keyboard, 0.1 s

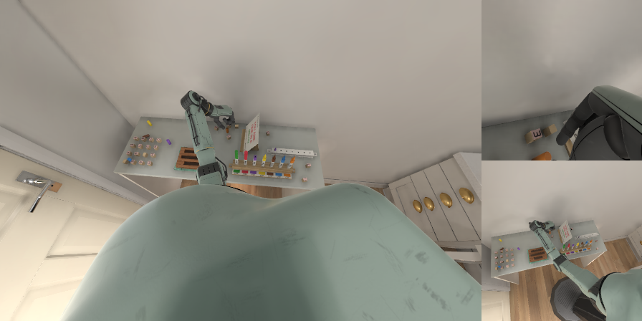R -81 709 604, 16 98 -10, 85 -9 52, 12, tips 19 34 148, 21 78 150, 8 52 90, -13 48 79. Base. Head -33 62. Camera 775, 0 88 47, 100 0 0

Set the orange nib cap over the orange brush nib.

> f6 x1
